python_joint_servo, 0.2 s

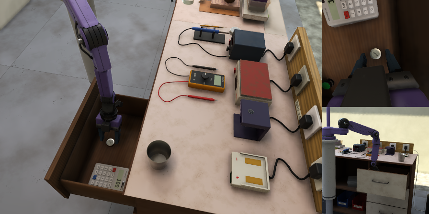R joints 15 -32 102 83 34 -22 9, 461 20 558, 28 -13 -95, -42 -91 0, 57. Camera 973 82 1452, -57 18 -80, 24 97 4
arm.servo_j([0.255, -0.552, 1.780, 1.448, 0.591, -0.386, 0.151])
arm.gripper.move(0.057)

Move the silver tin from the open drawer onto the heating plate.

arm.servo_j([0.241, -0.532, 1.823, 1.390, 0.605, -0.374, 0.129])
